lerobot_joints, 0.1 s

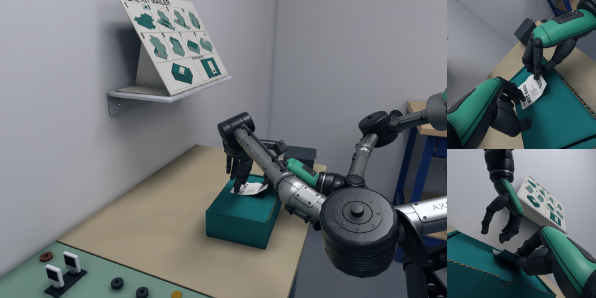R joints 63 32 -98 113 143 89 -74, 519 -22 111, 82 3 -57, 57 -10 82, 0, tips 16 41 124, 22 51 126, 4 53 124, -13 45 121, -27 49 109. L joints 71 29 -60 78 86 -68 -47, 578 45 126, 16 0 -99, -12 99 -2, 34, tips 15 -23 125, 21 -71 125, 4 -72 125, -13 -72 122, -27 -74 109. Torso joints 291. Base. Camera 301 741 521, 39 -84 -37, -90 -43 1
{"right_j1.pos": 63.3, "right_j2.pos": 31.9, "right_j3.pos": -98.0, "right_j4.pos": 113.3, "right_j5.pos": 142.9, "right_j6.pos": 89.1, "right_j7.pos": -73.7, "right_grip.pos": 0, "right_thumb_x.pos": 15.9, "right_thumb_y.pos": 41.4, "right_thumb_z.pos": 124.3, "right_index_x.pos": 21.9, "right_index_y.pos": 50.7, "right_index_z.pos": 125.7, "right_middle_x.pos": 3.9, "right_middle_y.pos": 53.1, "right_middle_z.pos": 124.0, "right_ring_x.pos": -12.6, "right_ring_y.pos": 45.4, "right_ring_z.pos": 120.6, "right_little_x.pos": -27.3, "right_little_y.pos": 48.9, "right_little_z.pos": 109.0, "left_j1.pos": 71.5, "left_j2.pos": 29.1, "left_j3.pos": -60.3, "left_j4.pos": 77.6, "left_j5.pos": 86.2, "left_j6.pos": -68.3, "left_j7.pos": -47.0, "left_grip.pos": 35, "left_thumb_x.pos": 15.3, "left_thumb_y.pos": -22.8, "left_thumb_z.pos": 124.5, "left_index_x.pos": 21.0, "left_index_y.pos": -71.0, "left_index_z.pos": 125.3, "left_middle_x.pos": 4.1, "left_middle_y.pos": -71.6, "left_middle_z.pos": 125.3, "left_ring_x.pos": -12.7, "left_ring_y.pos": -71.7, "left_ring_z.pos": 121.8, "left_little_x.pos": -27.2, "left_little_y.pos": -74.0, "left_little_z.pos": 108.9, "t1.pos": 290.7, "forward.pos": 0.0, "left.pos": 0.0, "turn_left.pos": 0.0}

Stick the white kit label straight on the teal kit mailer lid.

{"right_j1.pos": 63.3, "right_j2.pos": 31.9, "right_j3.pos": -98.0, "right_j4.pos": 113.3, "right_j5.pos": 142.9, "right_j6.pos": 89.1, "right_j7.pos": -73.8, "right_grip.pos": 1, "right_thumb_x.pos": 19.0, "right_thumb_y.pos": 57.9, "right_thumb_z.pos": 118.1, "right_index_x.pos": 20.6, "right_index_y.pos": 42.8, "right_index_z.pos": 122.8, "right_middle_x.pos": 4.5, "right_middle_y.pos": 46.5, "right_middle_z.pos": 120.4, "right_ring_x.pos": -12.5, "right_ring_y.pos": 45.4, "right_ring_z.pos": 120.6, "right_little_x.pos": -27.0, "right_little_y.pos": 49.5, "right_little_z.pos": 108.8, "left_j1.pos": 72.0, "left_j2.pos": 22.5, "left_j3.pos": -61.8, "left_j4.pos": 72.7, "left_j5.pos": 83.2, "left_j6.pos": -66.1, "left_j7.pos": -45.7, "left_grip.pos": 35, "left_thumb_x.pos": 15.4, "left_thumb_y.pos": -22.5, "left_thumb_z.pos": 124.5, "left_index_x.pos": 21.0, "left_index_y.pos": -71.1, "left_index_z.pos": 125.6, "left_middle_x.pos": 4.2, "left_middle_y.pos": -71.2, "left_middle_z.pos": 125.9, "left_ring_x.pos": -12.7, "left_ring_y.pos": -71.6, "left_ring_z.pos": 121.8, "left_little_x.pos": -27.2, "left_little_y.pos": -73.9, "left_little_z.pos": 108.9, "t1.pos": 290.7, "forward.pos": 0.1, "left.pos": 0.1, "turn_left.pos": 0.0}
